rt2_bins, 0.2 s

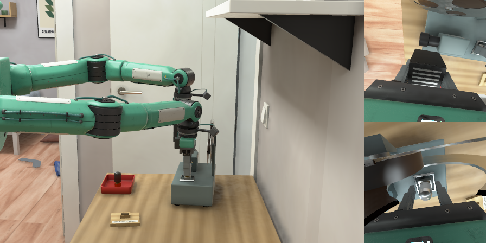R 738 80 913, 0 0 -100, -22 -97 0, 46. L 740 277 1000, -1 0 -100, -23 -97 0, 58. Base. Camera 531 -1445 1414, 12 97 -21, 99 -12 1

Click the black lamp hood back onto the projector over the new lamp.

0 128 128 138 128 128 128 149 128 128 128 128 128 128 145 128 128 128
